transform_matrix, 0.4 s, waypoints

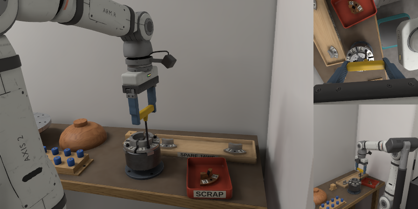R 395 -60 194, 0 0 -100, -99 14 0, 81. Camera -198 -310 438, 89 32 -32, 31 -95 -8
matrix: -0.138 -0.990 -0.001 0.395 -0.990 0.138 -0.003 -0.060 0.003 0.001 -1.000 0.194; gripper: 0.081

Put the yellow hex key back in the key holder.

matrix: -0.044 -0.999 -0.005 0.395 -0.999 0.044 -0.002 -0.060 0.002 0.005 -1.000 0.203; gripper: 0.072
